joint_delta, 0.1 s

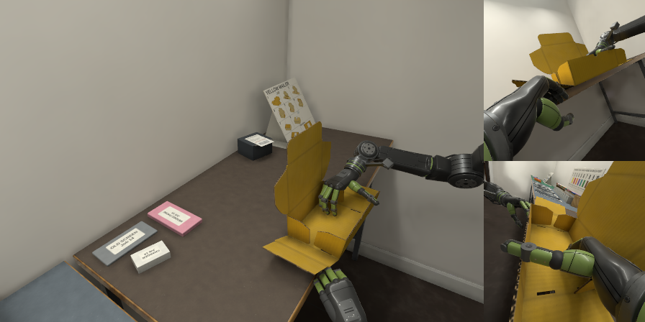R joints 21 27 -14 85 78 -68 -42, 493 -151 813, -4 40 -91, 61 73 30, 49, tips 115 9 67, 22 67 126, 4 80 126, -13 81 121, -34 57 110. L joints 4 29 -25 80 138 -41 -101, 449 103 772, 33 -74 -59, -50 39 -77, 33, tips 15 -23 124, 21 -71 126, 4 -70 125, -13 -72 122, -28 -74 109. Torso joints 424. Base. Camera 422 644 1396, 41 -79 -46, -90 -44 -4

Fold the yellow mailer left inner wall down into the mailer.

R490495502489502510477502t492498515i500500499m500500499r500500500l500499500 L521534484543513521523501t500500500i500500500m500498500 B500500500
